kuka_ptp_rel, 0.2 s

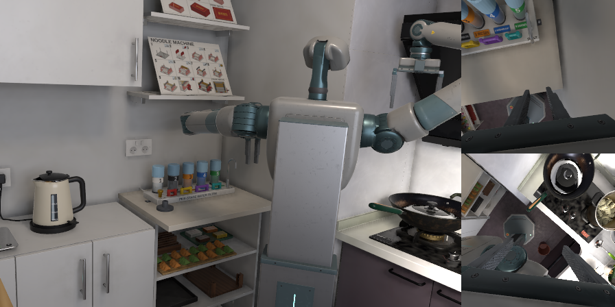R joints 32 130 25 133 -22 101 -126, 177 -330 568, 0 0 -100, -13 -99 0, 128. L joints 75 49 -69 103 -95 101 101, 597 297 215, -2 -3 -100, 76 -65 0, 42. Torso joints 823. Base. Camera -1409 -33 651, 96 21 -19, 23 -97 6

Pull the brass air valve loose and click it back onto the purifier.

L: PTP_REL {A1 -1.90, A2 5.22, A3 0.12, A4 1.86, A5 -0.08, A6 -1.49, A7 -11.71}
